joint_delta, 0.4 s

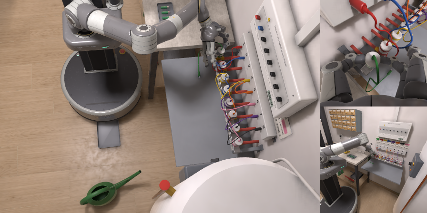R joints -42 67 71 102 89 -98 48, 231 686 167, 60 48 -64, 65 -76 4, 33, tips 0 -32 158, 30 95 176, 0 24 159, -30 94 176. Torso joints 737. Base. Camera 955 191 1597, -30 9 -95, 11 99 6

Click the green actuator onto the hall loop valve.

R502514490494492516491485t500521489i500500500m500467481r500500500 B500500500
